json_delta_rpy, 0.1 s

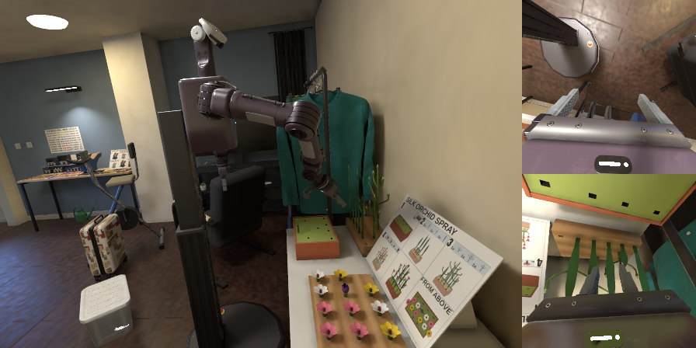R 553 -94 188, 61 6 -79, -11 99 0, 36. L 46 364 210, 0 0 -100, 0 100 0, 110. Base. Camera 101 -1103 614, 11 97 -24, 99 -14 -10

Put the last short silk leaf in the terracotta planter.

{"right": {"position": {"x": 11.5, "y": 12.1, "z": -7.5}, "rotation": {"roll": 0.0, "pitch": 0.1, "yaw": -3.4}}}
